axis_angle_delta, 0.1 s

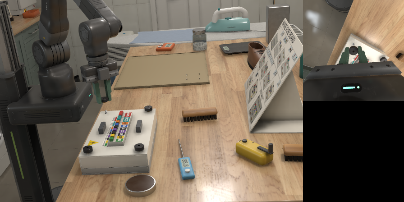R 336 -338 976, 0 0 -100, 83 56 0, 25. Base. Camera 652 -1546 1460, -12 92 -38, 99 9 -10

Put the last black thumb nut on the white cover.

position: 0.0 0.0 -0.3; gripper: 0.0
base: 0.0 0.0 0.0
